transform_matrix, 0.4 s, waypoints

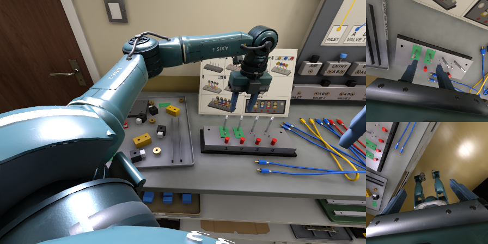R 349 -52 1206, 0 0 -100, 0 -100 0, 110. L 538 235 1052, 1 0 -100, 72 -69 0, 48. Base. Head 46 40. Camera 89 60 1354, 54 55 -64, 72 -70 0
right matrix: 1.000 -0.001 0.001 0.349 -0.001 -1.000 0.003 -0.052 0.001 -0.003 -1.000 1.206; gripper: 0.110
left matrix: 0.690 0.724 0.008 0.538 0.724 -0.690 0.003 0.235 0.008 0.004 -1.000 1.052; gripper: 0.048
base: 0.000 0.000 0.000
head: 0.799 0.696

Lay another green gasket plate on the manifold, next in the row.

right matrix: 1.000 -0.001 0.001 0.349 -0.001 -1.000 0.002 -0.051 0.001 -0.002 -1.000 1.206
left matrix: 0.258 0.966 -0.003 0.524 0.966 -0.258 0.002 0.348 0.001 -0.004 -1.000 1.038
head: 0.797 0.696
